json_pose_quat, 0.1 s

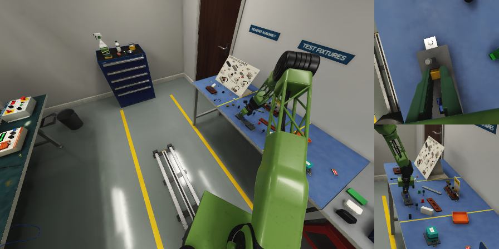R 994 159 21, 19 28 -94, 81 -58 0, 14. Base. Camera 9 230 892, 58 29 -76, 45 -89 0
{"arm": {"position": [0.994, 0.159, 0.021], "rotation": [0.080, -0.876, -0.450, -0.151], "gripper": 0.014}, "base": [0.000, 0.000, 0.000]}

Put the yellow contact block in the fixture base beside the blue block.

{"arm": {"position": [0.994, 0.159, 0.016], "rotation": [0.080, -0.875, -0.452, -0.152], "gripper": 0.000}}
